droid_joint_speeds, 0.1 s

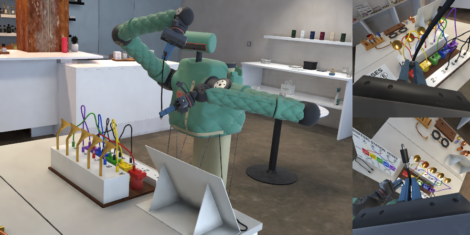R joints 122 -7 -78 80 -92 99 -140, 642 363 620, 51 3 -86, 64 -68 36, 5. L joints 46 89 -36 138 -114 41 -172, 637 360 363, 79 -39 -47, -59 -70 -40, 12. Torso joints 612. Base. Camera 1753 1642 780, -66 -71 -25, -74 67 6

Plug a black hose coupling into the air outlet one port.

[-0.06, 0.10, 0.03, 0.20, 0.00, -0.07, 0.16, 1.00, 0.02, 0.01, 0.03, 0.04, 0.02, 0.04, 0.03, 1.00, 0.000, 0.000, 0.000, 0.00]
